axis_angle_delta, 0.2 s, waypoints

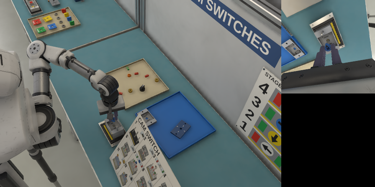R 524 52 115, 0 0 -100, -100 5 0, 17. Base. Camera 402 -658 1153, 22 60 -77, 94 -34 0

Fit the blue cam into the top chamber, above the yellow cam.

position: 0.0 0.0 -1.7; rotation: 0.49 -0.86 -0.18 0.1; gripper: 1.3
